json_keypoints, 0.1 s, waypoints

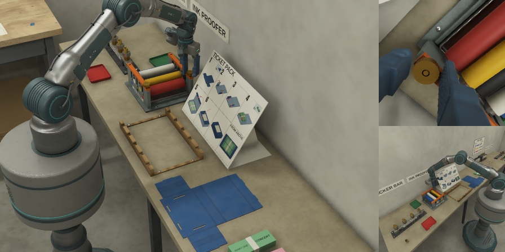R 672 283 126, 0 0 -100, -51 86 -1, 37. Base. Camera -156 -1455 1324, 34 71 -61, 90 -44 -1
{"arm": {"points": [671.9, 283.6, 246.1, 687.0, 258.6, 126.3, 657.9, 307.5, 125.9]}, "base": [0.0, 0.0, 0.000]}

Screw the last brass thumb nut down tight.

{"arm": {"points": [669.5, 276.9, 245.8, 693.3, 260.7, 125.9, 645.8, 292.2, 125.8]}, "base": [0.0, 0.3, 0.000]}
